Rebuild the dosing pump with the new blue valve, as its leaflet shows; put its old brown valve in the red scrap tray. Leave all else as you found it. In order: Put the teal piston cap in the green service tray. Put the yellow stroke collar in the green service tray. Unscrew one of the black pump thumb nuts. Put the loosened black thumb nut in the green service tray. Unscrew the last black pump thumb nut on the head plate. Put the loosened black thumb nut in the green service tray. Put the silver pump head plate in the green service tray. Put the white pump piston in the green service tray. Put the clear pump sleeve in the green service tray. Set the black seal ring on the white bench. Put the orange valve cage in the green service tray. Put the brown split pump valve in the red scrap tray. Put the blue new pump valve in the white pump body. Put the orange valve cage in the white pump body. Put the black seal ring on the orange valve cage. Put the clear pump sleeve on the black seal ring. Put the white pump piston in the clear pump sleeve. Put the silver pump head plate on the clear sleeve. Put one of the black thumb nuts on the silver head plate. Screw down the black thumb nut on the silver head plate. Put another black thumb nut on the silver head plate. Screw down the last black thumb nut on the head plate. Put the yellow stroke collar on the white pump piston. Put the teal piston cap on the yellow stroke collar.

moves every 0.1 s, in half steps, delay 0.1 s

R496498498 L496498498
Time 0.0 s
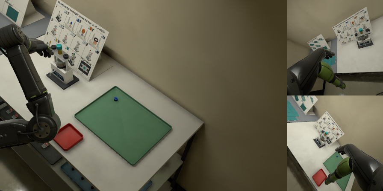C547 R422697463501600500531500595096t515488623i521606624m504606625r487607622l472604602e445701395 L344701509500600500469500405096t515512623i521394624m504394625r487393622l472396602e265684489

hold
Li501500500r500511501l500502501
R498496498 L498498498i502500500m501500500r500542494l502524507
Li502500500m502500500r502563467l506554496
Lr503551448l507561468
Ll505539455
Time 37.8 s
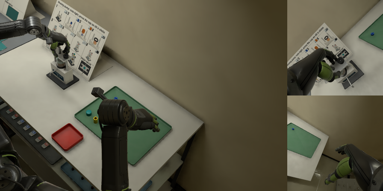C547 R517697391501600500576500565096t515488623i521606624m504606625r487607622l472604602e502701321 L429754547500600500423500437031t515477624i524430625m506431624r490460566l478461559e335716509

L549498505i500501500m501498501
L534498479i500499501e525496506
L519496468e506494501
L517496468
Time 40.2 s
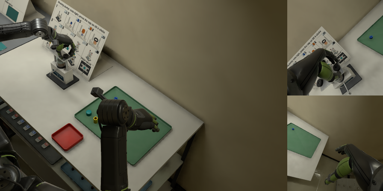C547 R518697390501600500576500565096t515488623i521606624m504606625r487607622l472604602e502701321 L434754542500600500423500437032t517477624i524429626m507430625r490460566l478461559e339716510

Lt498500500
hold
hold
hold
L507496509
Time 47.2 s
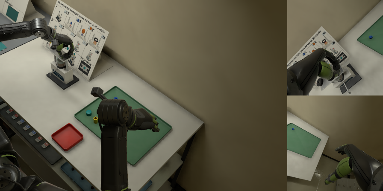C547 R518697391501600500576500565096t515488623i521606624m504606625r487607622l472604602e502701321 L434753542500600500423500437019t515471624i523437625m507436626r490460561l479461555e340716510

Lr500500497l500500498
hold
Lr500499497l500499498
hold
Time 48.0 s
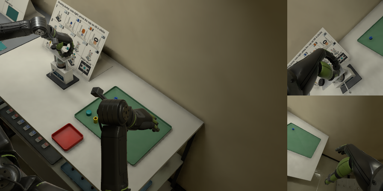C547 R518697391501600500576500565096t515488623i521606624m504606625r487607622l472604602e502701321 L434749542500600500423501437019t515471624i523437625m507436626r490458556l478458551e340715510

L500448496r500498499
L518448482500504500500e523480506
L537460466500506500500e537482504
L555494450500504500500e543492506
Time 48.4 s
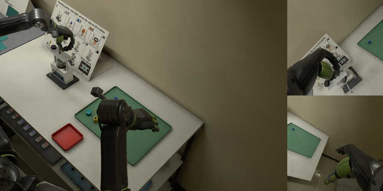C547 R518697391501600500576500565096t515488623i521606624m504606625r487607622l472604602e502701321 L438739538500600500421501439019t515471624i523437625m507436626r490457556l478458551e345711511

L566526439500504500500
L568538437500506500500
L566546437
L566548439500504500500
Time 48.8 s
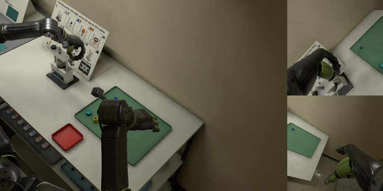C547 R518697391501600500576500565096t515488623i521606624m504606625r487607622l472604602e502701321 L453747525500600500419500441019t515471624i523437625m507436626r490457556l478458551e357714512

L566548439500506500500
L564552439
L563556442500504498500
L563556446500506498500e563524486
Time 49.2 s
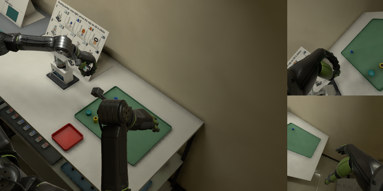C547 R518697390501600500576500565096t515488623i521606624m504606625r487607622l472604602e502701321 L468758512500600500417500444019t515471624i523437625m507436626r490457556l478458551e371719511

L561558446e563520484
L559560446502504500500t500490497i500503499m499507497
L557564446502504500500t500488497i500504499m499508497
L557562448500504498500t500490497i500503499m499507497
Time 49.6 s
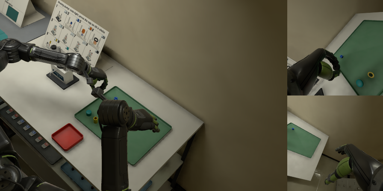C547 R518697390501600500576500565096t515488623i521606624m504606625r487607622l472604602e502701321 L482772500500600501415500447019t515471624i524437625m506436626r490457556l478458551e385725506

L553568451500504498500t500489497i500504499m500508497
L548574455500506498500t500487497
L540576462t500487496i499505498
L522570478500502500500m499509496e527532473
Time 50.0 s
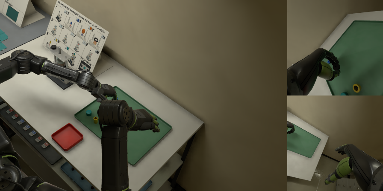C547 R518697390501600500576500565096t515488623i521606624m504606625r487607622l472604602e502701321 L494791489500600500413500450019t515471624i524438625m507436626r490457556l478458551e396734498

L505562493500502500500t501487496e512524483
L498542502
L496526500t501491498i500502500m500506498
hold
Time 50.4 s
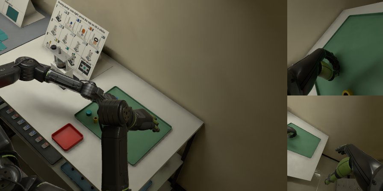C547 R518697390501600500576500565096t515488623i521606624m504606625r487607622l472604602e502701321 L494799489500600500413500451019t515471624i524438625m506437625r490457556l478458551e398738496

L496502500
Lt500489497i499503499
Lt500487497i499504499m500507497
Lt500490498i500503499m500506498
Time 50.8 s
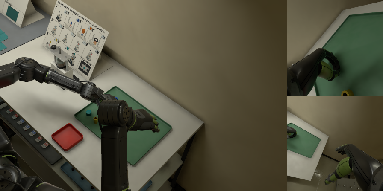C547 R518697390501600500576500565096t515488623i521606624m504606625r487607622l472604602e502701321 L494799489500600500413500451019t515471624i523438625m506437625r490457556l478458551e398738496

L496500500t500497499i500501500m500502499
L496498500t500501500i500499500m500499500
Lt500503500i500496500m500497500
Lt500504500i500495500m500496500
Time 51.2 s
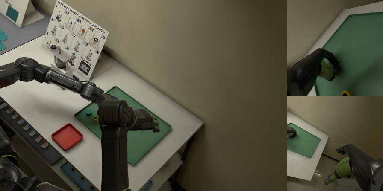C547 R518697390500600500576500565096t515488623i521606624m504606625r487607622l472604602e502701321 L494799489500600500413500451022t515473624i524436625m506435625r490457556l478458551e398738496

L496496500
L496492500t500503500m500497500
L498474500
L496454502t501500500i500499500m500498500r500501502l500500502
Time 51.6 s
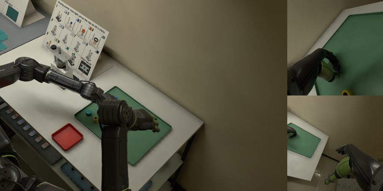C547 R518697390501600500576500565096t515488623i521606624m504606625r487607622l472604602e502701321 L494795489500600500413500451030t515476624i524432625m506431625r490457556l478458551e397737496

L485432512500506500500m500499500r500502506l500500503
L470418521500512500500i500499500r500502504l500501503
L453420537500514500500r500503504l501502506e448454539
L441426550500516500500r500502504l501503504
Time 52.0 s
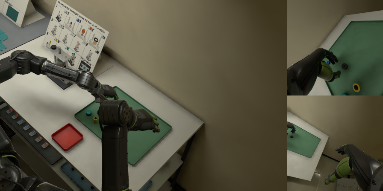C547 R518697390500600500576500565096t515488623i521606624m504606625r487607622l472604602e502701321 L488781493500600500410500457030t515476624i524431625m506431625r490459561l478460555e390729503

L435432557500516500500l501501503
L433434555500514500500l500500502
L433436555498514500500r500500502
L433436557498514500500
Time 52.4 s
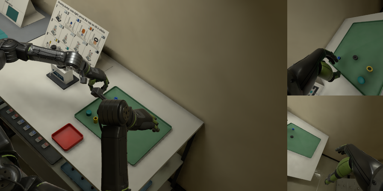C547 R518697390501600500576500565096t515488623i521606624m504606625r487607622l472604602e502701321 L474767506500600500406500467030t515476624i524431625m506431625r490461564l479461559e374722510

L431438557500514500500r500499501
L431440557500514500500r500499501e437470510
L429444559500514500500
L429444559500514500500
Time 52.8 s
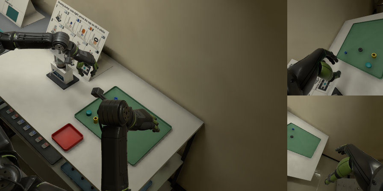C547 R518697390501600500576500565096t515488623i521606624m504606625r487607622l472604602e502701321 L459754519501600501403501478030t515476624i524431625m506431625r490460566l478461560e359716512

L429446559500514500500
L429448559500514502500
L428450561500514502500
L428452561500516500500
